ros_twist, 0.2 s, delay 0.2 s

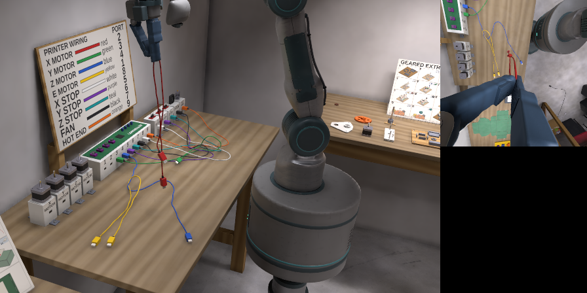R 439 205 1351, -15 3 -99, -96 21 16, 0. Base. Camera -115 1342 1701, 26 -86 -43, -94 -33 7

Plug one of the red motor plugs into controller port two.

twist: {linear: {x: -0.016, y: 0.154, z: -0.002}, angular: {x: 0.01, y: -0.01, z: 0.12}}
gripper: {position: 0.000}
cmd_vel: {linear: {x: 0.000, y: 0.000}, angular: {z: 0.00}}
